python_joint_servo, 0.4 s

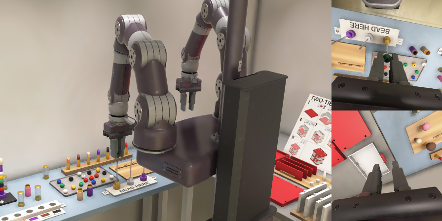R joints 24 11 38 96 0 36 0, 386 -337 241, -1 0 -100, 41 91 0, 26. L joints -23 28 31 105 0 16 15, 371 56 149, 0 0 -100, 14 99 0, 17. Torso joints 809. Base. Camera -883 1168 902, 64 -69 -33, -72 -69 5
right.servo_j([0.427, 0.194, 0.660, 1.672, 0.001, 0.620, -0.005])
right.gripper.move(0.026)
left.servo_j([-0.404, 0.493, 0.539, 1.831, -0.003, 0.279, 0.265])
left.gripper.move(0.017)
torso.move(0.809)
base.move(0.000, 0.000, 0.000)

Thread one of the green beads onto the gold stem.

left.servo_j([-0.402, 0.557, 0.562, 1.792, -0.004, 0.230, 0.264])
left.gripper.move(0.011)
